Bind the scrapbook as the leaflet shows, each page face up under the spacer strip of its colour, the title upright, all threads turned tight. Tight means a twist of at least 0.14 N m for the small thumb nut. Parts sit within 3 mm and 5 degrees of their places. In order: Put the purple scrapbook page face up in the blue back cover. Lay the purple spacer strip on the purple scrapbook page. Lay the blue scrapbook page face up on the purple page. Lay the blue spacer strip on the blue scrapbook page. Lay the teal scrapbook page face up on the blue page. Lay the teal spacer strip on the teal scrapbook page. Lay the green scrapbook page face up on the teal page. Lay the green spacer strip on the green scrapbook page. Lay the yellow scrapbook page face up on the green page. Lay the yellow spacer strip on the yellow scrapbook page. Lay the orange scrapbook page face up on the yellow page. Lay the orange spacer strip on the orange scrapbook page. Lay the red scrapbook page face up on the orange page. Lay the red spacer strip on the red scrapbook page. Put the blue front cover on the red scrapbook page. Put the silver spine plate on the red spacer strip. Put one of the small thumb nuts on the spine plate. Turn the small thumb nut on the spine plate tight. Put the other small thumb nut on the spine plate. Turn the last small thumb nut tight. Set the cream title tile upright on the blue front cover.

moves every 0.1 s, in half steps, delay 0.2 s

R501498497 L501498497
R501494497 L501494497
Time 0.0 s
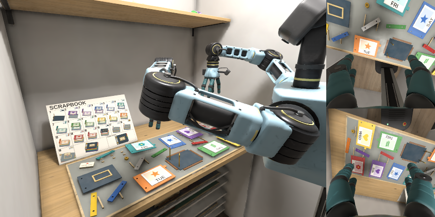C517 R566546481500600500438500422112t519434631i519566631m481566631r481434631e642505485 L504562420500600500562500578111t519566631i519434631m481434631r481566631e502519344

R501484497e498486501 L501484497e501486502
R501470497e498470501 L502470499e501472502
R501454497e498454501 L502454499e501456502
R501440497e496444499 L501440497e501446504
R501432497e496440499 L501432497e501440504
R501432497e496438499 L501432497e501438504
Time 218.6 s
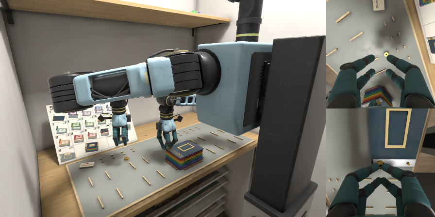C517 R506597432500600500551500414003t519490629i519509629m481506631r481496631e574549465 L454590430500600500490500599024t518520631i519480631m481480631r481520631e446519356

R508500523500644500500
R508500516502604499500
R507500508502560499500
hold
hold
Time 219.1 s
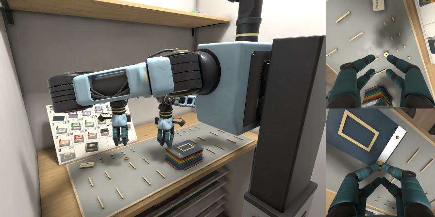C517 R505597436500600499456499410003t519490629i519509629m481506631r481496631e576553463 L454590430500600500490500599024t518520631i519480631m481480631r481520631e446519356

hold
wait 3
Rt500513493i500478487m500475483r500525482
Rt500503499i500493497m500493495r500506495
Rt500494502i500506502m500509500r500490500
Rt500493502i500509502m500511500r500487500
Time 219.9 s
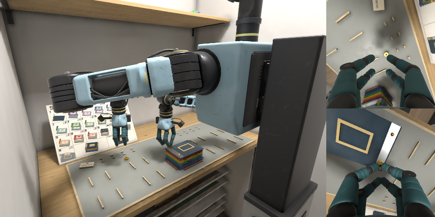C517 R505597437501600500447500415003t519490629i519509629m481506631r481496631e577554462 L454590430500600500490500599024t518520631i519480631m481480631r481520631e446519356

Rt500491502i500510502r500489501
Ri500511503
Rt500499500i500506501
Ri500501500
Ri500498499
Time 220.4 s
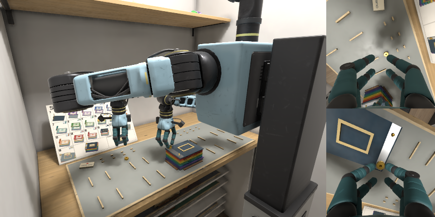C517 R506597437501600500447500415021t519481631i519518632m481517631r481484631e577554462 L454590431500600500490500599024t518520631i519480631m481480631r481520631e446519356

R502498499501498502500
R502496499501486502500
R501494496500468500500i500499500
R499492490500430500500
R498492482500392500500
R501494478500366500500
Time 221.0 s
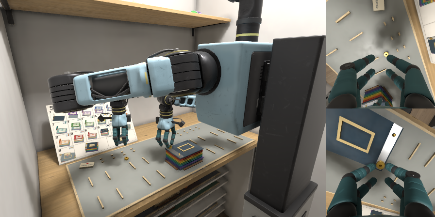C517 R505597436500600500452500412019t519482631i519517631m481517631r481483631e576553462 L454590430500600500490500599024t518520631i519480631m481480631r481520631e446519356

R505496477500354500500
R511498477500348500500
R515500478499346498500
R519500481499346498500
R523500486499346498500e499472522
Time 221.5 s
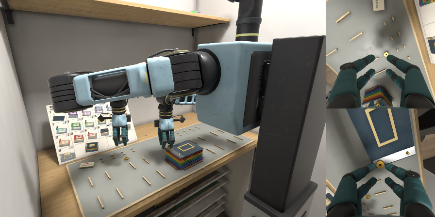C517 R505596433500600501536501407019t519482631i519517631m481517631r481483631e573547467 L454590430500600500490500599024t518520631i519480631m481480631r481520631e446519356

R526498489497346499500
R527498493497346499500
R527498499500346500500
R527500505500346500500
R527500510500346500500
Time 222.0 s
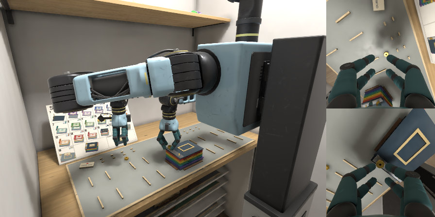C517 R509596430500600500599500487018t519482631i519517631m481517631r481483631e573540471 L454590430500600500490500599024t518520631i519480631m481480631r481520631e446519356

R522498515499348498500
R519498519499348498500
R514498521499346498500
R510500522500346500500
R506498523498346501500
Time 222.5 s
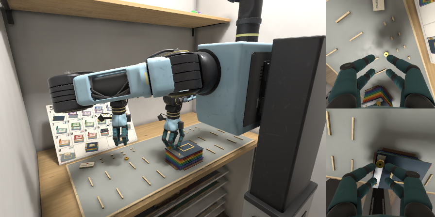C517 R513596432500600500559500581018t519482631i519517631m481517631r481483631e575533476 L454590430500600500490500599024t518520631i519480631m481480631r481520631e446519356

R500498523498346501500
R496498525500346500500
R488498521500346500500
R485500518500346500500
R481498513500346500500
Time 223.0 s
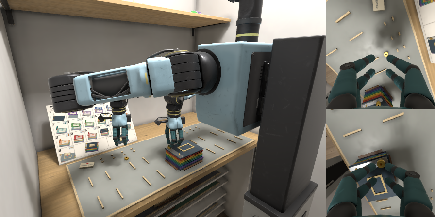C517 R514596436500600500458500591018t519482631i519517631m481517631r481483631e575526480 L454590430500600500490500599024t518520631i519480631m481480631r481520631e446519356

R480500509500348500500
R482500504500368500500
R487502500500394500500
R492502501500432500500
hold
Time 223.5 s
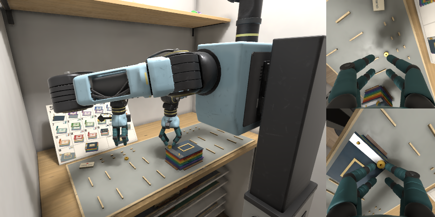C517 R510596439500600500400500509018t519482631i519517631m481517631r481483631e572521479 L454590430500600500490500599024t518520631i519480631m481480631r481520631e446519356

hold
hold
R504500499500498500500
hold
hold
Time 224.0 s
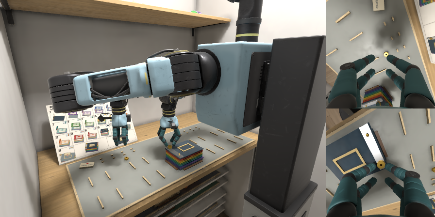C517 R509597439500600500402500480018t519482631i519517631m481517631r481483631e571521478 L454590430500600500490500599024t518520631i519480631m481480631r481520631e446519356

R504506499501506502500t500504500i500497500m500497500r500503500
R504512501501518502500t500505498i500492497m500492497r500508497
R511512500500558500500t500503500i500498500m500497500r500502500e509520501
R519508500500600500500t500503499i500493498m500494498r500507498e517524505
R524506496500632500500
